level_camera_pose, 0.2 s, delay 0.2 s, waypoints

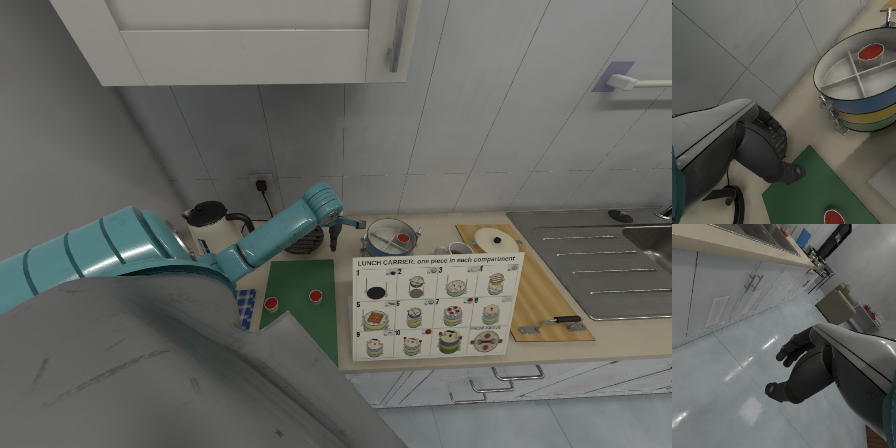R 711 611 -237, 0 100 0, 97 0 24, 38, tips 15 20 124, 24 73 125, 7 73 125. L -3 528 468, 0 99 -10, -9 -10 -99, 36, tips 15 -12 124, 15 -82 125, 6 -43 74. Base. Head 46 45. Camera 722, 0 70 71, 100 0 0
R678653191500600500597500524038t500500500i500500500m500500500 L499632367500599490491490401036t500500500i500500500m500500500 B500500500 E500500

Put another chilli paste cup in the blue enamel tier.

R678653191500600499597501525038 L479639357495599490486489402035
